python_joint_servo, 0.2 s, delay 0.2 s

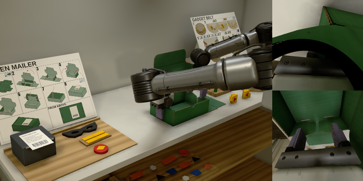R joints 83 27 -105 89 83 -71 -27, 552 -116 78, 1 0 -100, 100 2 1, 68. L joints 69 24 -92 82 72 -77 59, 557 106 23, 0 1 -100, -1 -100 -1, 9. Torso joints 480. Base. Camera -372 1031 673, 71 -59 -38, -63 -77 2
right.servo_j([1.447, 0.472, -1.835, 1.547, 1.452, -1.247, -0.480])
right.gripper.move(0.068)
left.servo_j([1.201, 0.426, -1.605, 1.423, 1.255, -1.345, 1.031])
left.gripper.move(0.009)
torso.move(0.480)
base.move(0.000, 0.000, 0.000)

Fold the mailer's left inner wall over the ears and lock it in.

right.servo_j([1.437, 0.474, -1.839, 1.550, 1.452, -1.242, -0.479])
left.servo_j([1.171, 0.415, -1.613, 1.392, 1.244, -1.316, 1.019])
left.gripper.move(0.016)
torso.move(0.477)
